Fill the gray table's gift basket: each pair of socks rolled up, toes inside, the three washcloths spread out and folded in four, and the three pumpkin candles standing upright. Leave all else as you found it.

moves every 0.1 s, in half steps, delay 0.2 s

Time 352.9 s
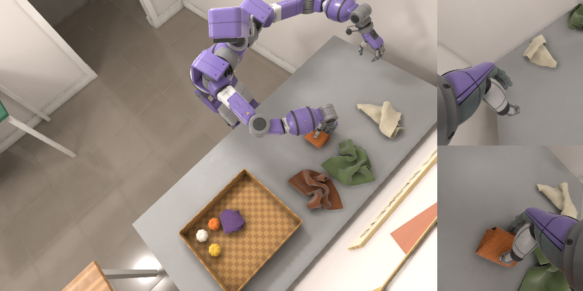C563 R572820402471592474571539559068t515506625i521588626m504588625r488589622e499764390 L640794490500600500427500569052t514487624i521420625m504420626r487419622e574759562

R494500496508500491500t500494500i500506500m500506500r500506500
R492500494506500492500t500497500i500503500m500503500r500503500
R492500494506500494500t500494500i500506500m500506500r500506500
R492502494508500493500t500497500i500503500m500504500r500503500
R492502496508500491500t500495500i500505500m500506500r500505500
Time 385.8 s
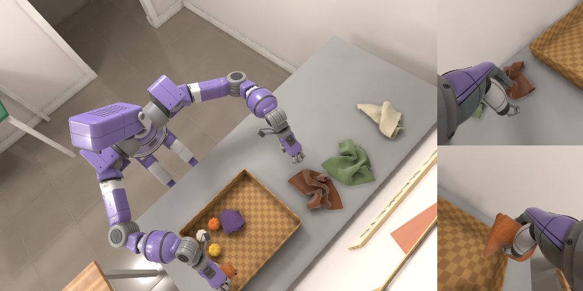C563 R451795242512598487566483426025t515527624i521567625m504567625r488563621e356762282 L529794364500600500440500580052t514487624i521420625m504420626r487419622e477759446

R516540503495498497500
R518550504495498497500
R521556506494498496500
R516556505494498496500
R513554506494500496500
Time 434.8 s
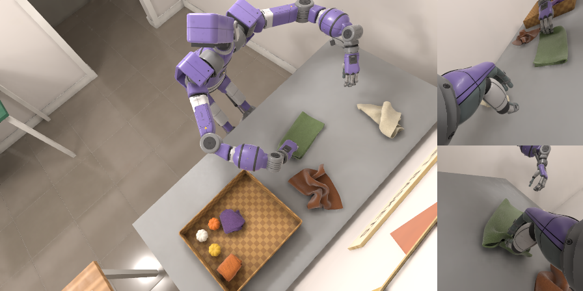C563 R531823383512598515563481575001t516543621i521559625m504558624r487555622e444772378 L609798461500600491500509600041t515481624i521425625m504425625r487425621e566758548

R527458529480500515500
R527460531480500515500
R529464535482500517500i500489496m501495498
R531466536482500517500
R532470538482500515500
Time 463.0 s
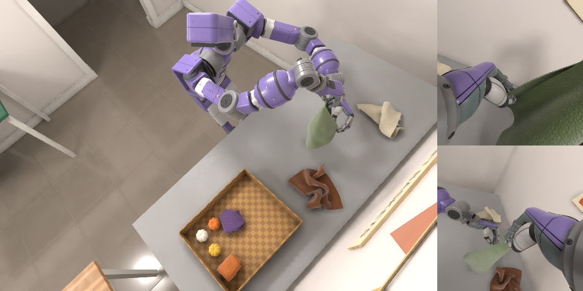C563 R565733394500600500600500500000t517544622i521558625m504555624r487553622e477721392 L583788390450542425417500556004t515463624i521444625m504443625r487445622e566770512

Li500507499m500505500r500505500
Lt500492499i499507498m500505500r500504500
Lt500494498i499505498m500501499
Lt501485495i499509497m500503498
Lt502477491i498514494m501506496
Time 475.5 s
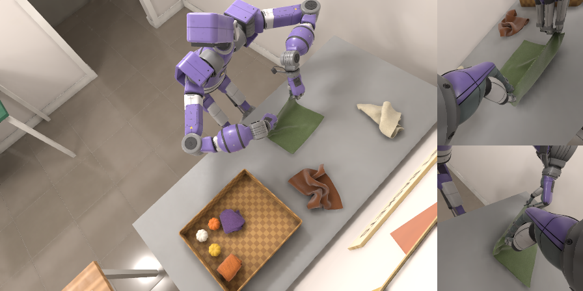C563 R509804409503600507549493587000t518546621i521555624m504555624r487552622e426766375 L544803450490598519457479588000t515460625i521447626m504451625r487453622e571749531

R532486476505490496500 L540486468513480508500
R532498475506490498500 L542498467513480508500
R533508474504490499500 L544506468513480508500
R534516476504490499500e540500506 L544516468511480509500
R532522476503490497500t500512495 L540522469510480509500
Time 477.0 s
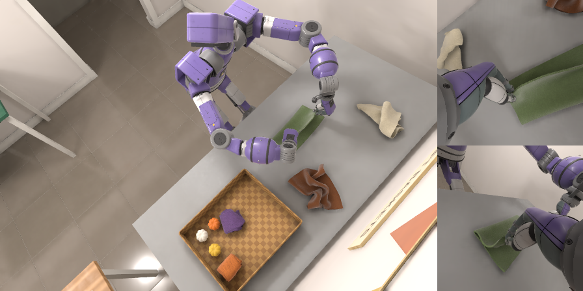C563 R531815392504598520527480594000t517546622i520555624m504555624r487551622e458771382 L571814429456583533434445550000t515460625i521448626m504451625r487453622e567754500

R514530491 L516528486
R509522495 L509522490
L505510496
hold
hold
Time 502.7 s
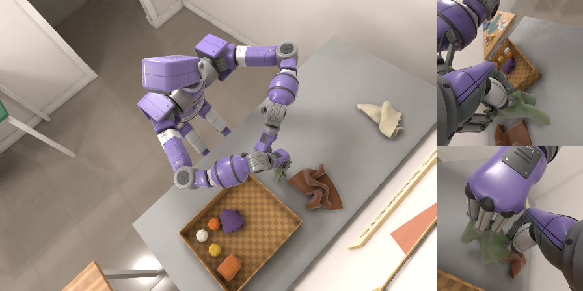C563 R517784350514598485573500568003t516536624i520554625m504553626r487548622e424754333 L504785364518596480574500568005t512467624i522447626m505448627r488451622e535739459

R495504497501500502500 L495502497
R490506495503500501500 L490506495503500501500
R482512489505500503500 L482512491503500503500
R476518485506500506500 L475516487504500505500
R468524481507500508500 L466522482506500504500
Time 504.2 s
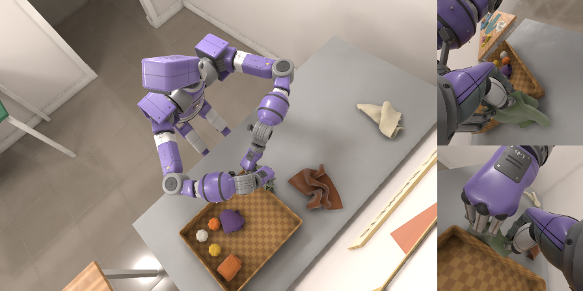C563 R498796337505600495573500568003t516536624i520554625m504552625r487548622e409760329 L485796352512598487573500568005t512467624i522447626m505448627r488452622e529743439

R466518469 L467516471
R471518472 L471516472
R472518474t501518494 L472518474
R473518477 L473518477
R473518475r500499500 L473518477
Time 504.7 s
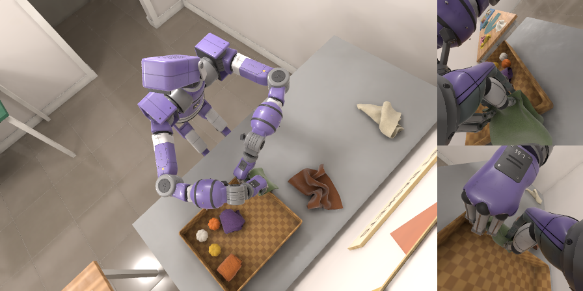C563 R490801329505600495573500568003t516536624i520554625m504552625r487548622e401762328 L476801344512599488573500568005t512467624i522447626m505448627r488452622e523745430

R475518475i500490496 L473518475
R475518475 L475518475e479506475
R478516478e482498498 L478516478e480502477
R480514484 L482512483
R487506486m500493497 L485508488
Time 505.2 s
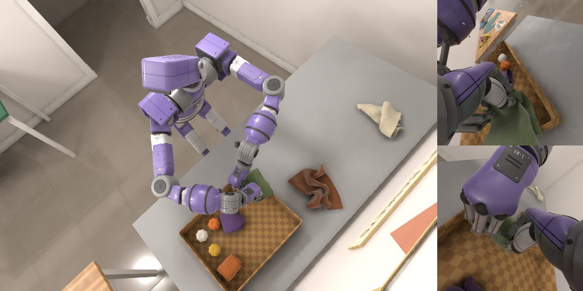C563 R483805323505600495573500568002t516536624i521554625m504553626r487547622e396763328 L469806337512599488573500568005t512467624i522447626m505448627r488452622e517748423

R491508492 L491508492
hold
R497502499m501493497
hold
hold
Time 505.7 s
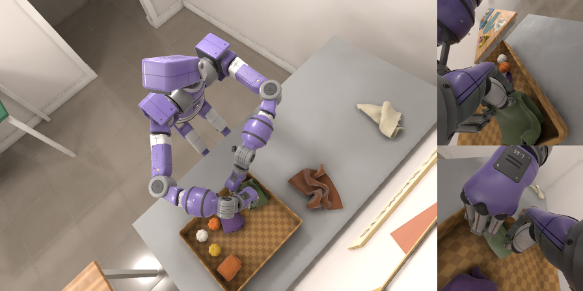C563 R480808320505600495573500568002t516536624i521554625m503553626r487547622e393763328 L466808334512599487573500568004t512467624i522447626m505448627r488452622e514749420

R499502498 L497500497
R496504495 L494504496
R491508492 L491508492
R485512488 L487512487
R482514485 L482514485500502500500
R482516483 L482516483
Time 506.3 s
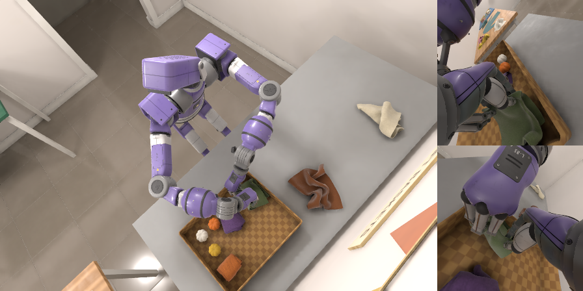C563 R479809319505600495573500568002t516536624i521554625m503552626r487547622e393763328 L465809333512598487573500568005t512467624i522447626m505448627r488452622e513750419

R481518481 L479516482
R481520481 L481518481e477530487
R483520482 L482520483e477542489
R485522486 L485524486e478542492
R485526488 L485526488e480532492
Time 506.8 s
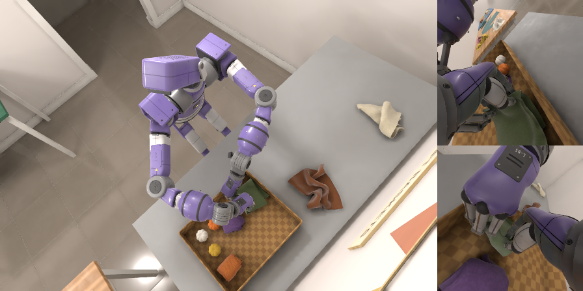C563 R474813315505600495573500568002t516536624i521554625m503552626r487547622e390765329 L460813329512599487574500568005t512467624i522447626m505448627r488452622e508754415

R488526489 L488524489
R490526491 L489524491
R493520492 L493520492
R494516496 L494516494
R496510495 L497512497
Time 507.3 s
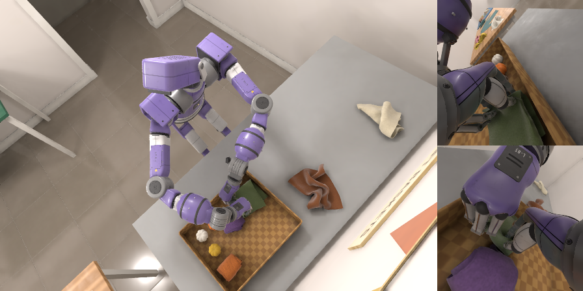C563 R470819311505600495573500568002t516536624i521554625m503552626r487547622e389767329 L457819326512599487574500568005t512467624i522447626m505448627r488452622e502762412

R497506497 L499506498
hold
hold
hold
hold
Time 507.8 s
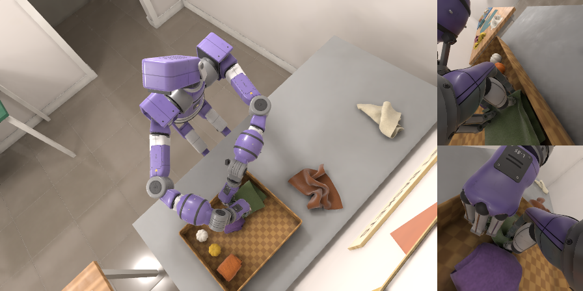C563 R469821311505600495573500568002t516536624i521554625m503552626r487547622e388768330 L456822325512598487574500568004t512467624i522447626m505448627r488452622e501763412

R499502498504500499500 L500502500501500497500
R499502498507500496500 L499502498504500494500
R499502496511500490500 L499502496511500490500
R496504495514500485500 L497502497516500484500e463496479
R496504495516500480500 L496504495518498479500
R496504495520500478500 L494504496520498478500
R496504495520500478500 L496502495518500479500
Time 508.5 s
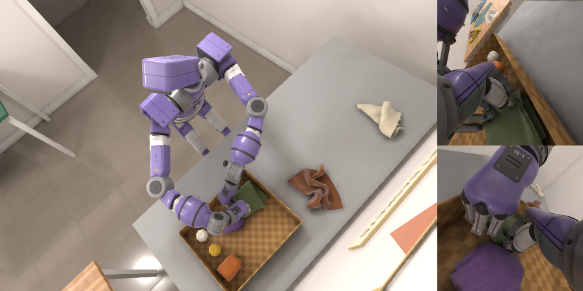C563 R469821310511599502573491567002t516536624i521554625m503553626r487547622e388769330 L456822325519598494573490567004t512467624i522447626m505448627r488452622e496762409

R496504495517500482500 L497502497515500482500
R497504499513500487500 L497502499511500488500e461500486
R499502498509500490500t501518494
L502502499501500497500e492512501
Ri499489496
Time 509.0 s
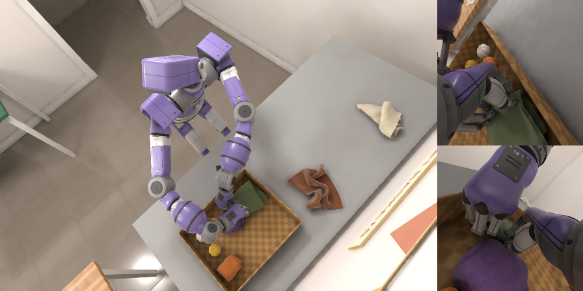C563 R469822310527595517570469564002t516536624i521554625m503553626r487547622e388773332 L455822324534594508570469564004t512467624i522448626m505448627r488452622e483759402

Rm501492496
L500500500
hold
hold
R503496501 L503494501
R506490504 L503488503
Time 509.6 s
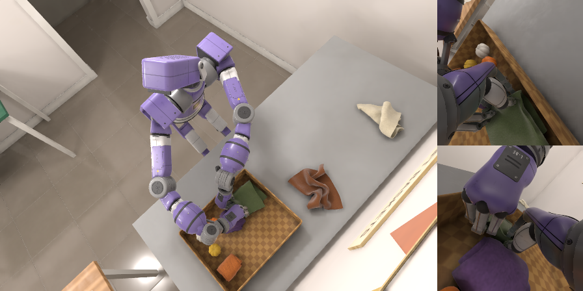C563 R469822310529594518569466564002t516537624i521555626m504553627r487547622e388774332 L456822324535593509570468564004t512467624i522448626m505448627r488452622e482761402

R508480506 L508478504
R511470507 L510468505502500499500m500509496
R514460510e496482493 L514460510
R517456513500498500500e497480492 L515458514501500497500
R520456516e500482494 L520456516
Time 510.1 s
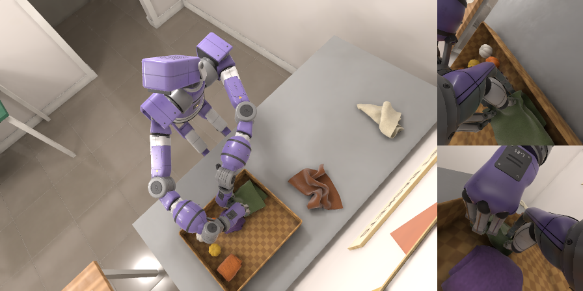C563 R471817311529594518569466564002t516537624i521555626m504553627r487547622e388773332 L457817325535593509569467564004t512467624i522448626m504449627r488452622e485759403

R522460520 L521458518
R524462521 L523460520502498499500
R527462523 L525464523
R528462526 L527462525
R528464526 L530464526
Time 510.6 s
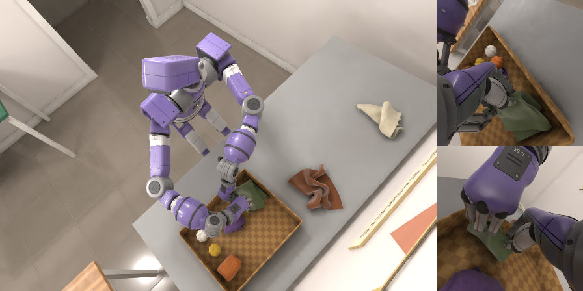C563 R476806316529594518569466564002t516537624i521555626m504553627r487547622e388769330 L463806330537593510569466564004t512467624i522448626m504449627r488452622e493753405

R528468526 L530468528e539470521
R530470528 L530470528e540462525
R534472531 L533472529e538468525
R534476531 L534476531e536482526
R529482528 L530482528e531490523
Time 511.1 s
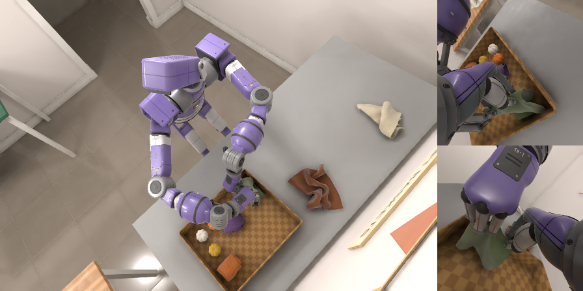C563 R484797323529594519569466564002t516537624i521555626m504553627r487547622e391766329 L470797337537593510569466564004t512467624i522448626m504449627r488452622e503747411

R525484525 L525484525e526492521
R519488519 L519488519
R512492511499500498500 L512492511
R506498504 L506498504
L501498502
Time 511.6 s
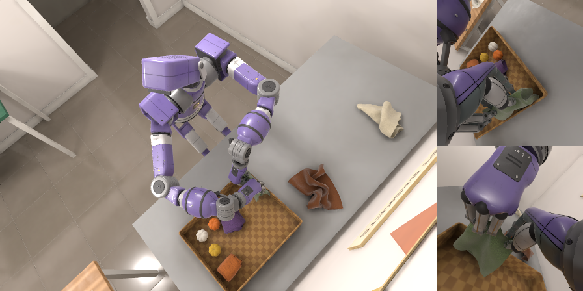C563 R490793329529594518569466564002t516537624i521555626m504553627r487547622e395765329 L477793343537593510568466564004t512467624i522448626m504449627r488452622e511744417

hold
hold
hold
R500500500503500497500 L500500500503500497500
R500502500506500494500 L500500500506500494500
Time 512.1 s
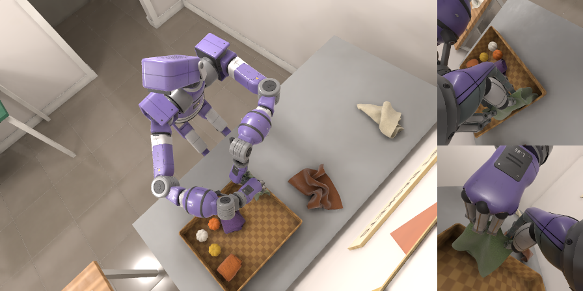C563 R491793330530594518568466564002t516537624i521555626m504553627r487547622e395765329 L477793344536593510569466564004t512467624i522448626m504449627r488452622e512744418

R500504500511502490500 L500502500511500488500
R502502499514502485500 L502504499514500485500
R503504501519500481500 L503506501518502479500m500509496
R503504501521500476500 L503506501521502476500
R503508501521500476500 L501506502521500476500
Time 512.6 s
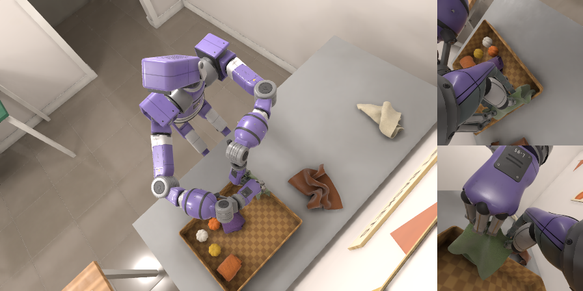C563 R491793330538589526565454560002t516537624i521555626m504553627r487547622e394768330 L478793344544588518565455561004t512468624i522448625m504449627r488452622e508742414

R502508499520500477500m501491496 L500506500521500476500
R499510498519500481500e499526511 L497510499518500479500t504479494
R494514496516500484500 L494514496514500485500
R490520491 L491518492508500491500m502509496
R488522489503500497500 L488520489i498512496
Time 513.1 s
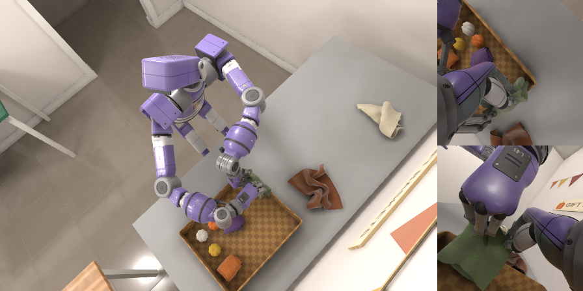C563 R492794330554574541554432550002t516537624i521555626m504554627r487547622e393777333 L479795345561573533554432550004t512468625i521448625m503450627r488453622e496740406

R487522487500500500500i499487495 L485524488498500501500t504479493e482524489
R485522486497500503500 L485522486497500503500
R484522484494500508500 L484522484494500506500t504478493i500512495
R482522485492500509500 L482520485492500507500
R485518486492500509500t501517493 L485518486492500507500
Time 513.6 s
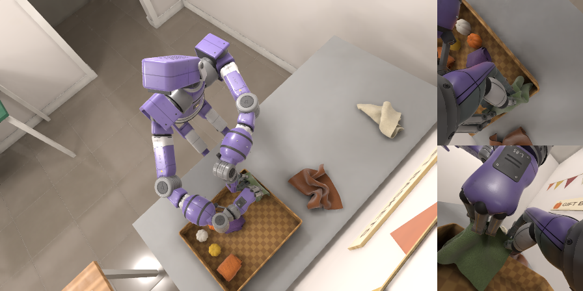C563 R489800327555572541553431549002t516538624i520555626m504554627r487547622e393779334 L475800342561572533554431549003t512467625i520449626m504450627r488453622e489744403

R487516487492500509500 L487516487492500507500
R491510492494500506500 L490512491494500506500
R494508496 L494508496
Rt501518494
hold
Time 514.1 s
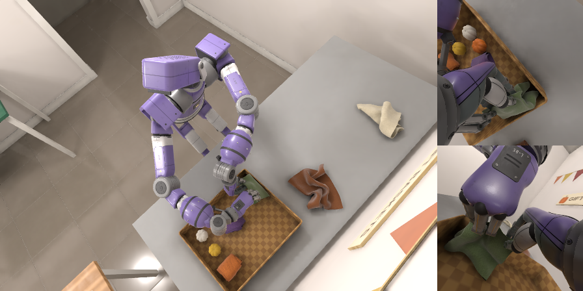C563 R485804324550578537558438553002t516537624i520555626m504553627r487547622e391778334 L472805339557577529558438553003t513467625i522449626m504449628r488453622e488747403

L500500500
hold
L500500500498500501500
R499496498498500501500 L500496500499500503500
R499490498497500503500 L500490500497500503500
R499480498496500506500 L499480498496500506500
R499472496494500506500 L499474496494500506500
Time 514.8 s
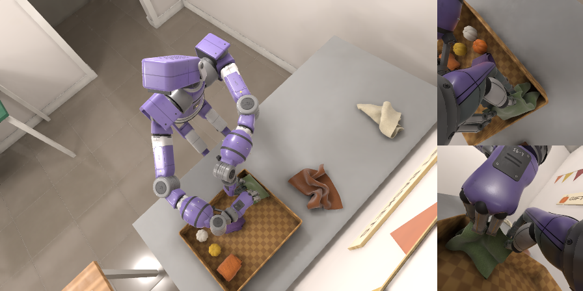C563 R485804324550579537558439554002t516537624i520555626m504554627r487547622e391778334 L472805338556578528558439554003t513467625i522449626m504449628r488453622e489748403

R498468494492500507500 L499468496492500509500
R498464494491500510500 L497464497492500509500
R496460495489500512500e496464487 L496460495491500511500
R496460495489500512500e496462487 L494462496489500512500
R496464495491500510500 L496466495489500512500e523482513
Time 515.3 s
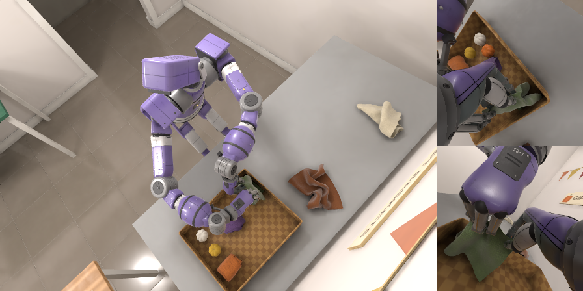C563 R485798323544584532562446557002t516537624i520555626m504553627r487547622e390773332 L471798337551583523562446557003t513467625i522449626m504449628r488453622e493745405

R496470495491500510500 L497470497491500510500e522480514
R497478497492500509500 L497478497492500509500e513482506
R497486499 L497486499e508486506
R500494500499500503500 Le503492501
L500498500
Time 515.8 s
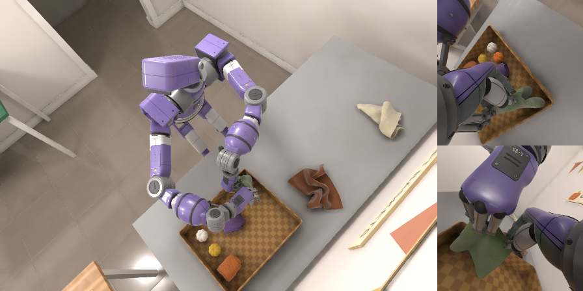C563 R483789321536590524566457561002t516537625i520555626m504553627r487547622e390765329 L470790336543589516566457561003t513466625i522448626m504449628r488453622e498741407

hold
hold
L500500500498500501500
hold
hold
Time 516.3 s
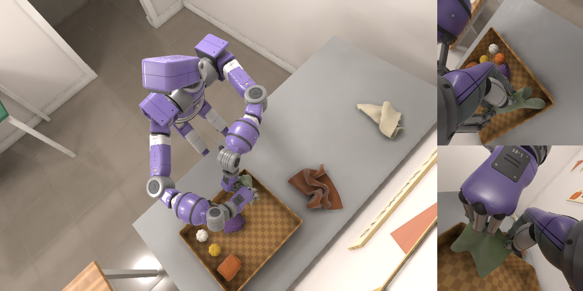C563 R483789321535591523567458561002t516537625i520555626m504553627r487547622e390765329 L470789336542589516567458561003t513466625i522448626m504449628r488453622e498739407

hold
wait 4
R504502505498500501500 L504502505
R510506511 L510506511499500503500
R519508519497500503500 L519508519497500505500
R524510521496500506500 L522508522496500506500
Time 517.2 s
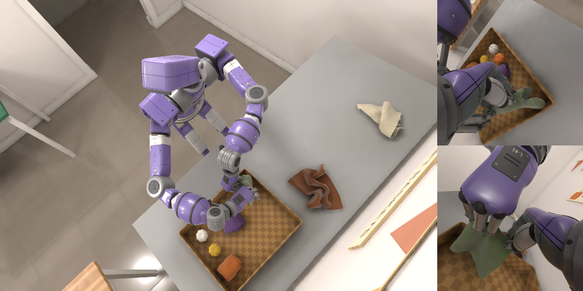C563 R484789322535591523567459562002t516537625i520555626m504553627r487547622e390765329 L470789336542589515567458562003t513466625i522448626m504449628r488453622e499740408

R527510523495500504500 L525510525496500506500
R525512525495500504500 L525512525496500506500
R525512523495500504500 L525512523496500506500
R522512520495500504500 L522512520
R513514514 L513514514499500503500
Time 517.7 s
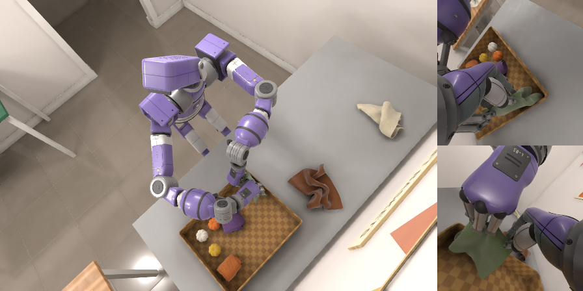C563 R490792328532593519568463563002t516537625i520555626m504553627r487547622e394766329 L476792342538592511569464563003t513466625i522448626m504449628r488453622e508743415

R507518508 L507518508
R501520502 L501520502
R499520498 L497520499e501504502
R493514492 L494516494
R487512487 L488510489
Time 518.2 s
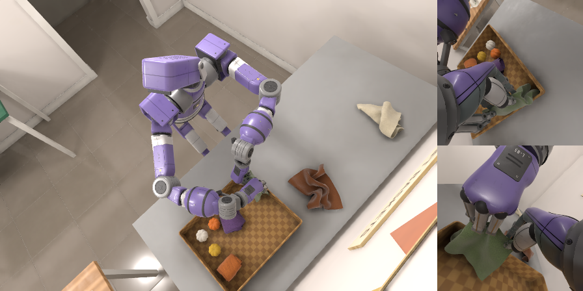C563 R492796330531594518569465564002t516537625i520555626m504553627r487547622e396767329 L478796345536593510569466564003t513466625i522448626m504448628r488453622e513746419

R482510483 L482508485
R481508481 L479508482498500501500
R481506481 L479508482
R481506481 L479506482
R478510480e489492498 L478508480
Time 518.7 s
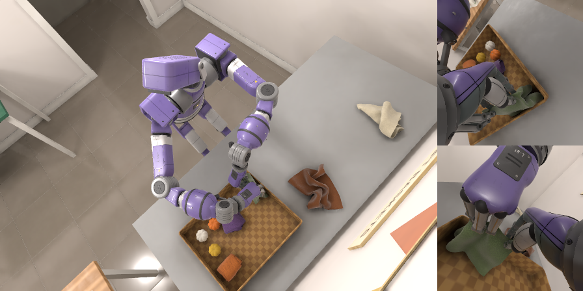C563 R489799326531593518569465564002t516537625i520555626m504553627r487547622e394769330 L475799341536593510569466564003t513466625i522448626m504448628r488453622e510747416

R476512479 L476512479
R475514477 L476514479
R475516477 L476516479
R478518478 L475516477
R478520480 L476518479
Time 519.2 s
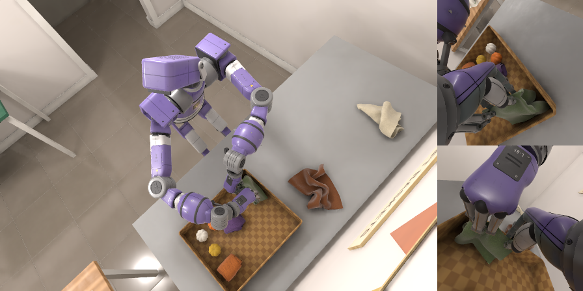C563 R483802321531593518569465564002t516537625i520555626m504553627r487547622e390768330 L469802336536593510569466564003t513466625i522448626m504448628r488453622e503748411

R478522480 L478520480
R478524480 L479524482
R481526481499500503500 L479526482
R482526483 L482526483498500501500
R484526484497500503500 L482526485497500503500
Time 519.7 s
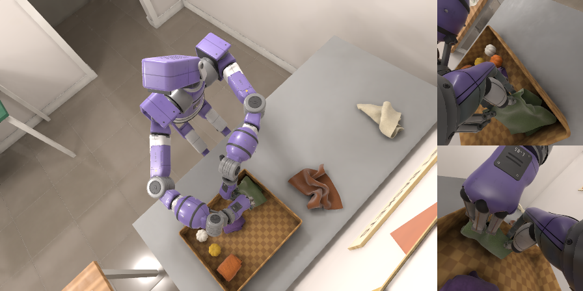C563 R477807316531593518569465564002t516537625i520555626m504553627r487547622e388769330 L463808331536593510569466564003t513466625i522448626m504448628r488453622e496751406

R484528484497500503500 L482528485497500503500
R487530486497498503500 L485530486497500503500
R487532487497500503500 L487530487495500504500
R490532489496500506500 L488532489495500504500
R490532489 L490532491495500504500e491514497
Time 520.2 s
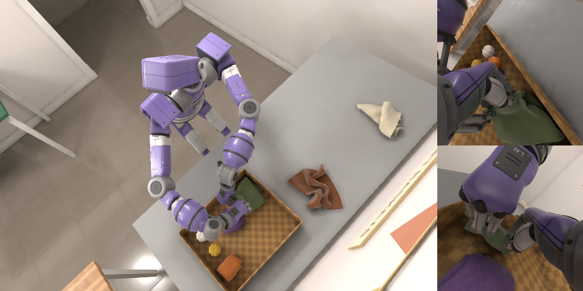C563 R473815312528595516569468565002t516537625i520554626m504553627r487547622e388771331 L459815326534594508570469564003t513466625i522448626m504448628r488453622e489756404

R493526492497500503500t501519493 L491526492
R494522494 L494518496499500503500
L495510497
hold
hold
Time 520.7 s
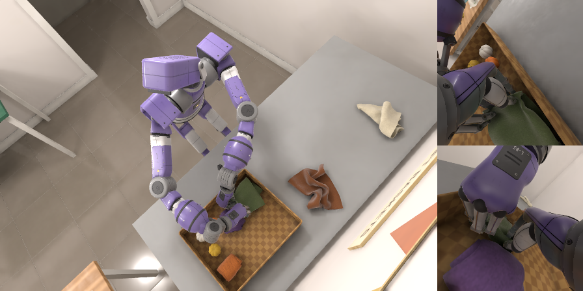C563 R470821310525596514570472565002t516536625i520554626m504553627r487547622e389773331 L456821324531595506571473565003t513466625i522448626m504448628r488452622e486759403

hold
R503494503498500501500 L506494504
R506486506 L509486508498500501500
R515474512499500503500 L515474514
R519462519499500503500e497480492 L519462519497500503500
R525450523497500503500 L525450523
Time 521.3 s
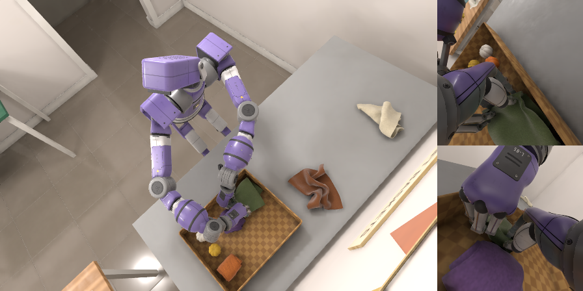C563 R471820310525596513570473566002t516536625i520554626m504553627r487547622e389772331 L457820325531595505571473565003t513466625i522448626m504448628r488452622e488759404

R527442525495500504500 L530442526497498503500
R530442528496500506500 L530440528497500503500
R530440528497500505500 L530442528497500505500e550472530
R531440530496500506500 L531440530496500506500e551470533
R529442528495500504500 L530442528496500506500
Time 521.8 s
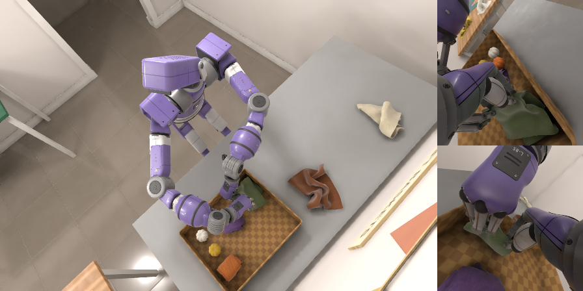C563 R477808316522597510571477566002t516536625i520554626m504553627r487547622e389767329 L464808331529596502571477566003t513466625i522448626m504448628r488452622e501754410

R531440530495500504500 L531440530496500506500
R530442528496500506500 L529442528496500506500t504480493
R530444526496500506500 L529444528496500506500t503487496i499505498m500504496r499495501
R527450525496500506500 L527450525496500506500t503500499i499490501m500491498r499489500
R524458521495500504500e524474496 L524458521t502510500i499484500m500484498r499477502
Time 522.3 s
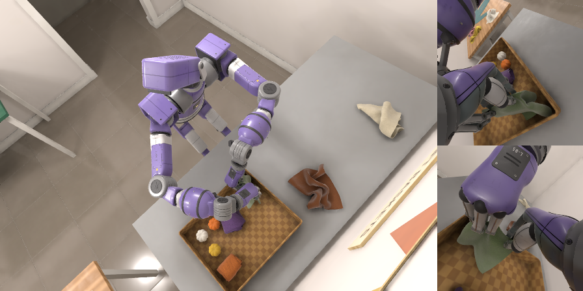C563 R485792323517598506572483567002t516536625i520554626m504552627r487547622e395761328 L471792338524597498572483567003t513466625i522448626m504448628r488452622e513748418

R521466518497500503500e522476497 L521466518497500503500t502512500i499483500m500486499r500483500
R518474515497500503500 L518474517497500505500t501511500i499489498m500489498r501489499
R516478516497500503500 L516478516497500505500t500504500i500496499m500496499
R515482514497500503500 L515480514497500503500i500500499
R513484513497500503500 L515482512497500503500t500499500
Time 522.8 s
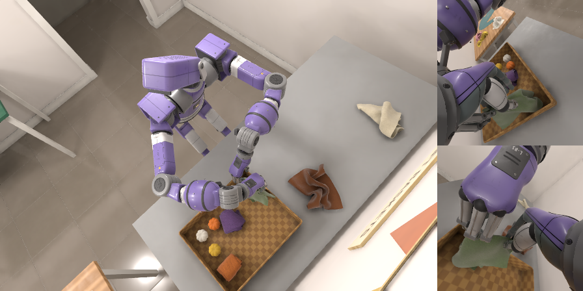C563 R491782328513599502573489567002t516536625i520554626m504552627r487547622e401755327 L477782344520598494573489567031t515476624i521430626m504431626r487431622e519745425

R512486511 L515484512497500505500i500501500e516492522
R511488509 L513484513496500506500e516494522
R511490507 L513484513495500504500
R511492507 L512484511496500506500
R509492508 L515484514494500508500
